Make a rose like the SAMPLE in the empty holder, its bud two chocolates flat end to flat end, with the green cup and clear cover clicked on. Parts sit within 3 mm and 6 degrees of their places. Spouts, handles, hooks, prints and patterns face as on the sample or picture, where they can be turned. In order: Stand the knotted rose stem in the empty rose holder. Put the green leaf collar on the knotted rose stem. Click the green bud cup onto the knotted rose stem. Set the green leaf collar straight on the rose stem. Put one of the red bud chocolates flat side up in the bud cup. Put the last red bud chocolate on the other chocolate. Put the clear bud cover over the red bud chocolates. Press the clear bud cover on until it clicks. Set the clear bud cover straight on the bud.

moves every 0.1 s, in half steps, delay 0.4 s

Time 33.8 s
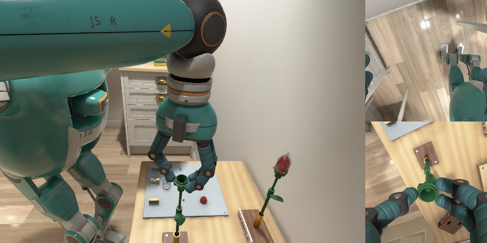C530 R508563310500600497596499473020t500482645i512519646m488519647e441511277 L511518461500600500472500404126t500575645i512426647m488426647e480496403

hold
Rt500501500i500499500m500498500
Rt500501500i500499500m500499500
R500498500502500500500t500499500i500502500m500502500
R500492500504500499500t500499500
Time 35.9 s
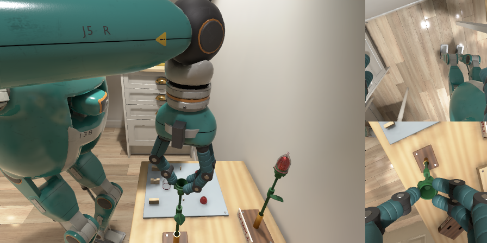C530 R508565310502600501596498473013t500485645i512515646m488514646e440512276 L511518461500600500472500404126t500575645i512426647m488426647e480496403

hold
R497528497
R499506498t500509497i500494499
R500476500t500498501i500501501m500502501
R498472501t500495502
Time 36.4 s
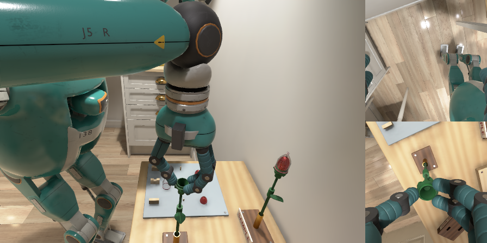C530 R509566310503600500596497473016t500482646i512516645m488514645e440512276 L511519462500600500472500404126t500575645i512426647m488426647e480496403

R500480502
hold
Rt500500499
Rt500501499
hold
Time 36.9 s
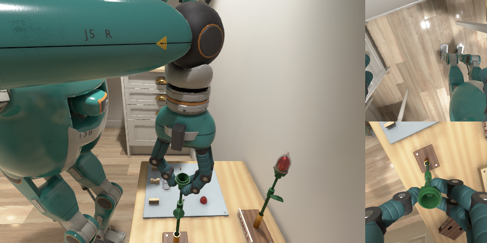C530 R508565310501600500596499473011t500485646i512514646m488513646e441512276 L511518461500600500472500404126t500575645i512426647m488426647e480496403

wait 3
Rt500494500i500506500m500506500
Rt500493500m500507500
Ri500505500
hold
hold
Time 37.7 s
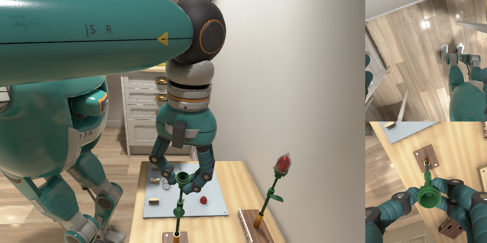C530 R508565310501600500596499473012t500485645i512514646m488514646e441512276 L511518461500600500472500404126t500575645i512426647m488426647e480496403

hold
hold
R500500498500486500500t500497500i500503500m500503500
R500502498500474500500
R500506498500468500500i500503500
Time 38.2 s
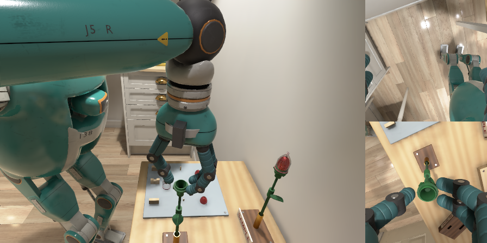C530 R508565310501600500596499473025t500478645i512520646m488521646e441512276 L511518461500600500472500404126t500575645i512426647m488426647e480496403

R500506498500470500500
R500504500500480500500
hold
hold
hold
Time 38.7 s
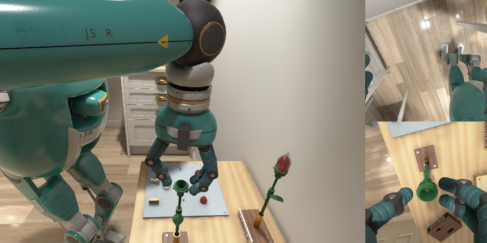C530 R508565310501600500600499492031t500475645i512523646m488523646e441512276 L511518461500600500472500404126t500575645i512426647m488426647e480496403

Rt500504500i500495500m500496500
hold
Rt500504500i500495500m500496500
Rt500504500i500495500m500496500
Rt500504500i500495500m500496500
Rt500504500i500495500m500495500
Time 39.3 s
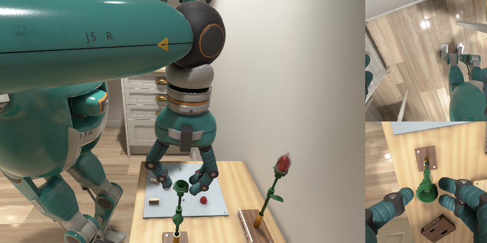C530 R508566310501600500600499498027t500477645i512521647m488522646e441513276 L511518461500600500472500404126t500575645i512426647m488426647e480496403

Rt500501500i500499500m500499500
Rt500503499i500498499m500498499
R500500500
R500496500t500505499i500497499m500496499
R502494500500494500500
R502496500500484500500
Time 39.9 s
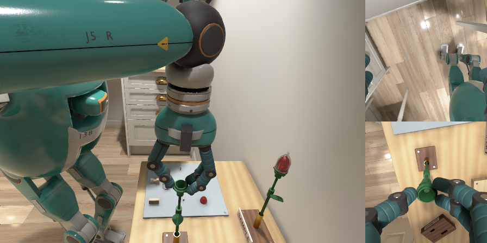C530 R508566310501600500600499497020t500481646i512516647m488518647e441513276 L511518461500600500472500404126t500575645i512426647m488426647e480496403

R500498500500480500500
R500498500500480500500
R500500500500484500500
Ri500498499m500497499
Rt500502499i500498500
hold
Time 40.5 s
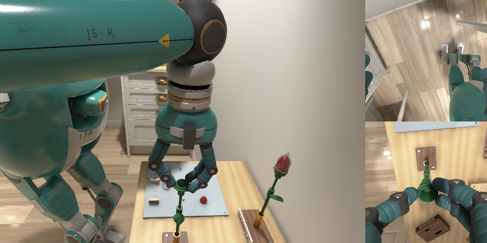C530 R508565310501600500600499507018t500482646i512515647m488518647e441513276 L511518461500600500472500404126t500575645i512426647m488426647e480496403

R500500500
R500498500500498500500
R500496502500496500500
R500494502500490500500
R500494502500482500500
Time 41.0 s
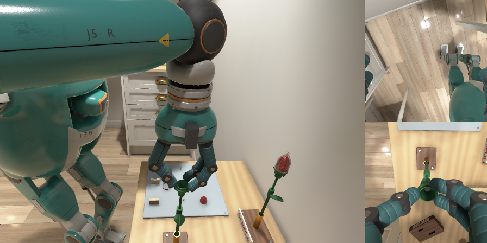C530 R508565310501600500599499514013t500484645i512512646m488516646e441513276 L511518461500600500472500404126t500575645i512426647m488426647e480496403

R500496500502478500500
R500500500502478500500
R500500500500484500500
R500500500500492500500
hold
